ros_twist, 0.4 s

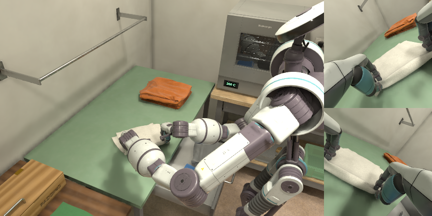R 599 34 841, 14 -13 -98, 68 -71 19, 0, tips 18 49 151, 30 68 156, 5 61 152. L 761 185 836, 12 -14 -98, -68 71 -19, 3, tips 22 -47 153, 30 -70 155, 5 -70 154. Base. Camera 107 1175 1938, 34 -75 -57, -91 -42 1

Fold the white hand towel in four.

right_twist: {linear: {x: -0.017, y: 0.019, z: -0.006}, angular: {x: 0.11, y: 0.09, z: 0.00}}
right_gripper: {position: 0.033}
right_thumb: {thumb_x: 0.001, thumb_y: -0.034, thumb_z: 0.004}
right_index: {index_x: -0.001, index_y: 0.030, index_z: -0.004}
right_middle: {middle_x: -0.001, middle_y: 0.030, middle_z: 0.001}
left_twist: {linear: {x: -0.017, y: 0.017, z: -0.004}, angular: {x: 0.11, y: 0.09, z: 0.00}}
left_gripper: {position: 0.034}
left_thumb: {thumb_x: 0.000, thumb_y: 0.040, thumb_z: 0.004}
left_index: {index_x: 0.000, index_y: -0.030, index_z: 0.002}
left_middle: {middle_x: 0.000, middle_y: -0.023, middle_z: 0.001}
cmd_vel: {linear: {x: 0.000, y: 0.000}, angular: {z: 0.000}}
